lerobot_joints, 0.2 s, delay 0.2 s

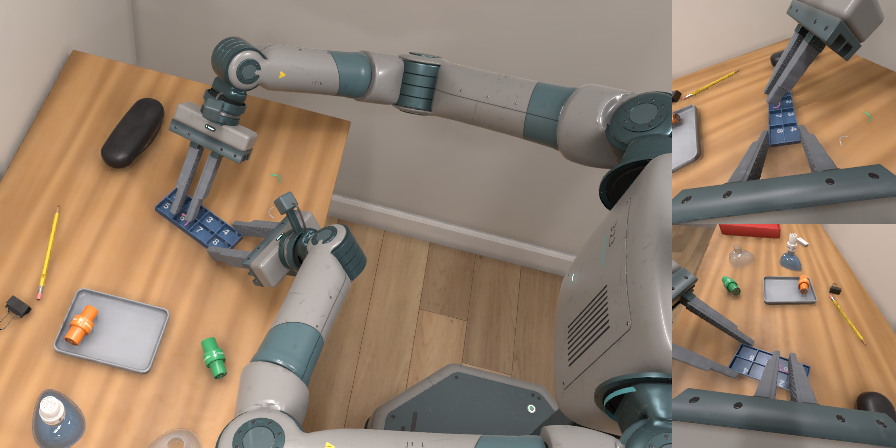R joints 52 31 -41 82 -99 80 -44, 721 -137 42, 15 63 -77, 97 -23 1, 17. L joints 77 12 -102 109 -156 73 87, 639 -114 19, 68 -30 -67, -41 -91 0, 54. Torso joints 648. Camera 490 548 1160, -1 -55 -84, -97 -20 15
{"right_j1.pos": 52.5, "right_j2.pos": 31.0, "right_j3.pos": -40.6, "right_j4.pos": 82.4, "right_j5.pos": -99.4, "right_j6.pos": 79.7, "right_j7.pos": -44.1, "right_grip.pos": 13, "left_j1.pos": 76.7, "left_j2.pos": 11.9, "left_j3.pos": -102.0, "left_j4.pos": 108.6, "left_j5.pos": -156.5, "left_j6.pos": 72.9, "left_j7.pos": 87.4, "left_grip.pos": 42, "t1.pos": 648.4}

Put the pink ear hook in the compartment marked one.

{"right_j1.pos": 46.7, "right_j2.pos": 33.2, "right_j3.pos": -37.9, "right_j4.pos": 90.2, "right_j5.pos": -104.1, "right_j6.pos": 71.4, "right_j7.pos": -32.2, "right_grip.pos": 13, "left_j1.pos": 76.7, "left_j2.pos": 11.9, "left_j3.pos": -102.0, "left_j4.pos": 108.5, "left_j5.pos": -156.3, "left_j6.pos": 72.8, "left_j7.pos": 87.4, "left_grip.pos": 38, "t1.pos": 648.4}
